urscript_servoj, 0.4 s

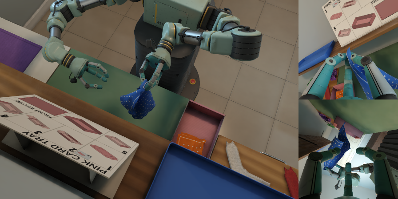R joints 66 54 -57 96 -62 74 6, 497 -139 196, -2 95 -30, -100 -2 1, 47, tips 0 -31 147, 27 16 147, -27 16 147. L joints 133 22 -110 138 81 -123 -107, 517 79 385, 100 2 -7, 2 -100 0, 0, tips 0 6 148, 3 -7 148, -7 -4 148. Torso joints 248. Base. Camera 877 241 1191, -36 -15 -92, -44 90 3
servoj([1.1482, 0.9443, -0.9982, 1.6691, -1.0868, 1.2965, 0.1029]) # right
rq_move(171) # right
set_thumb([0.000, -0.031, 0.147]) # right
set_index([0.027, 0.016, 0.147]) # right
set_middle([-0.027, 0.016, 0.147]) # right
servoj([2.3279, 0.3790, -1.9274, 2.4154, 1.4054, -2.1540, -1.8605]) # left
rq_move(255) # left
set_thumb([0.000, 0.006, 0.148]) # left
set_index([0.003, -0.007, 0.148]) # left
set_middle([-0.007, -0.004, 0.148]) # left
set_torso([0.248])
set_base([0.000, 0.000, 0.0000])

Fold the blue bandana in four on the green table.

servoj([1.1493, 0.9440, -0.9983, 1.6686, -1.0876, 1.2975, 0.1018]) # right
set_thumb([0.000, -0.032, 0.146]) # right
set_index([0.028, 0.016, 0.147]) # right
set_middle([-0.028, 0.016, 0.147]) # right
servoj([2.3275, 0.3794, -1.9277, 2.4158, 1.4043, -2.1545, -1.8606]) # left
rq_move(179) # left
set_thumb([0.000, -0.024, 0.128]) # left
set_index([-0.029, 0.016, 0.117]) # left
set_middle([0.025, 0.015, 0.119]) # left
set_base([0.000, 0.000, -0.0004])
